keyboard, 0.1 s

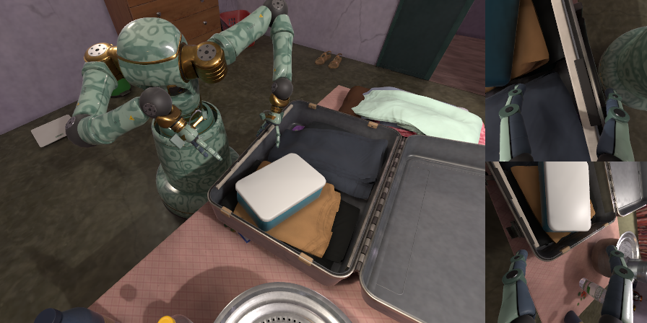R -95 422 410, 61 77 -21, 48 -56 -68, 83, tips 0 -49 97, 0 49 97. L 61 560 614, -27 87 -41, -61 17 77, 83, tips 0 50 97, 0 -49 97. Camera 666, -3 74 68, 100 4 0

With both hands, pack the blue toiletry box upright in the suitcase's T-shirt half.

L> d6 s4
